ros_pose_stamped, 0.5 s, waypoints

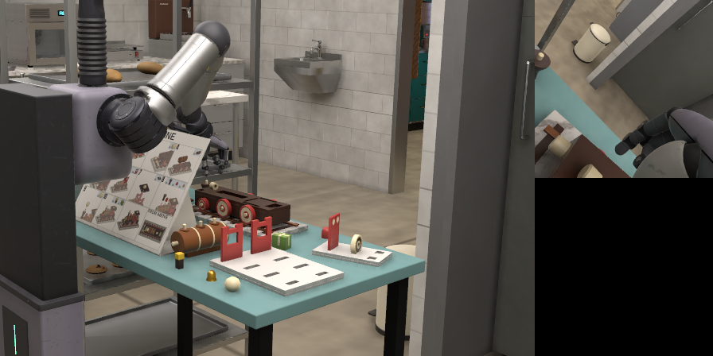R 466 82 125, 0 3 -100, 100 -3 0, 20, tips 12 17 105, 13 62 106, 5 37 62, -8 34 55. Base. Camera -897 -1678 615, 65 73 -22, 75 -66 2
pose: {position: {x: 0.4657, y: 0.0820, z: 0.1248}, orientation: {x: -0.719, y: -0.695, z: -0.012, w: 0.012}}
gripper: {position: 0.0195}
thumb: {thumb_x: 0.0123, thumb_y: 0.0171, thumb_z: 0.1045}
index: {index_x: 0.0130, index_y: 0.0618, index_z: 0.1058}
middle: {middle_x: 0.0049, middle_y: 0.0367, middle_z: 0.0618}
ring: {ring_x: -0.0083, ring_y: 0.0340, ring_z: 0.0552}
base: {forward: 0.0000, left: 0.0000, turn_left: 0.000}

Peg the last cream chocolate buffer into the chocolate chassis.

pose: {position: {x: 0.4642, y: 0.0807, z: 0.0936}, orientation: {x: -0.716, y: -0.698, z: -0.007, w: 0.008}}
gripper: {position: 0.0196}
thumb: {thumb_x: 0.0133, thumb_y: 0.0181, thumb_z: 0.1045}
index: {index_x: 0.0130, index_y: 0.0598, index_z: 0.1058}
middle: {middle_x: 0.0048, middle_y: 0.0368, middle_z: 0.0620}
ring: {ring_x: -0.0083, ring_y: 0.0340, ring_z: 0.0553}
base: {forward: 0.0002, left: 0.0001, turn_left: 0.000}
